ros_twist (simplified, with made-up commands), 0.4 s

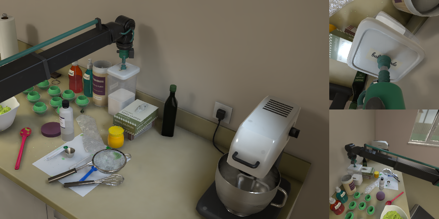R 885 595 232, 1 1 -100, 8 100 1, 0. Camera 654 -818 948, 25 81 -54, 97 -23 9

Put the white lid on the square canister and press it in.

twist: {linear: {x: -0.002, y: 0.025, z: -0.014}, angular: {x: -0.01, y: 0.02, z: 0.00}}
gripper: {position: 0.000}
